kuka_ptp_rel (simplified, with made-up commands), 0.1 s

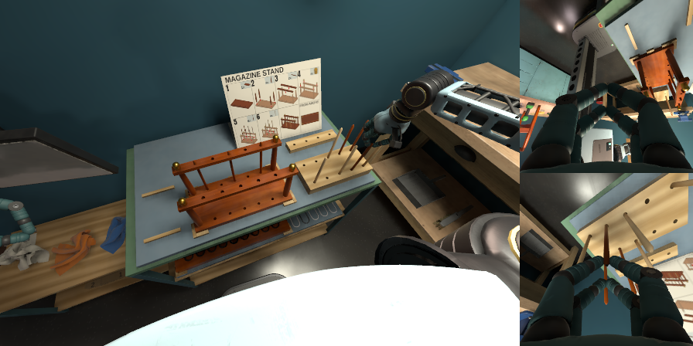R joints 81 92 -91 103 80 -67 -51, 440 -499 1002, 24 -8 -97, 43 90 3, 5, tips 19 -10 131, 19 11 131, -19 6 131, -19 -7 131. L joints 118 88 -117 96 -54 104 -18, 346 382 1104, -30 -53 -79, 87 -50 0, 0, tips 19 8 130, 19 -5 130, -19 -7 131, -19 6 130. Torso joints 784. Base. Head -16 57. Camera 120 -20 1471, 53 -15 -84, -28 -96 0

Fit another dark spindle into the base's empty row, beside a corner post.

R: GRIP(0.0)
